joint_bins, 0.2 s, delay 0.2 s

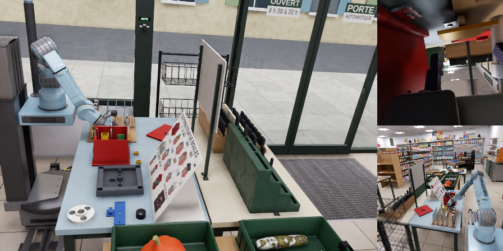R joints 85 50 33 117 116 25 -7, 432 -420 862, 78 -13 -62, 15 99 -2, 71. Torso joints 502. Base. Camera 433 -1930 1625, 21 88 -42, 98 -19 9

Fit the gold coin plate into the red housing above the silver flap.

128 128 128 128 128 128 128 253 128 128 128 128
